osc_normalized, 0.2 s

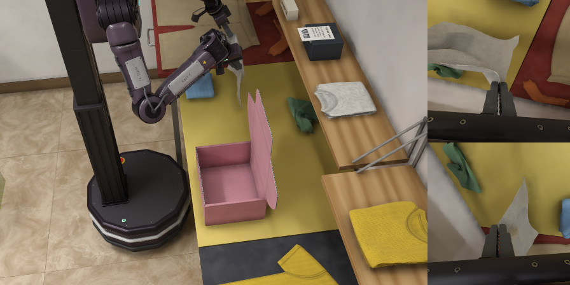R 477 -96 249, 52 25 -82, -85 28 -45, 2. L 485 113 250, 44 -7 -90, -6 99 -11, 3. Base. Camera 153 -1455 1397, 11 65 -75, 98 -17 -1

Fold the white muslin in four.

[-0.110, 0.001, -0.090, 0.027, -0.010, 0.006, 1.00, -0.108, 0.006, -0.088, -0.013, -0.010, -0.032, 0.90, 0.000, 0.000, 0.000]
